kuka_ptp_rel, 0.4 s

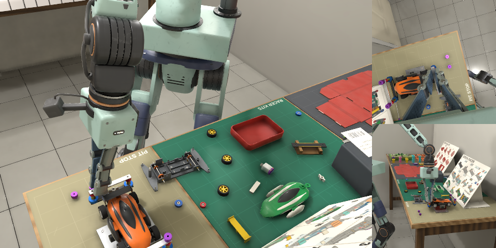R joints 17 42 27 98 -41 42 -102, 586 -15 87, 14 -14 -98, -71 -71 0, 9. Torso joints 365. Base. Camera 951 201 576, -76 -12 -64, -21 97 6

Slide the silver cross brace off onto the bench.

PTP_REL {A1 0.28, A2 -0.64, A3 0.38, A4 0.04, A5 0.43, A6 0.55, A7 -0.39}
GRIP(0.0)
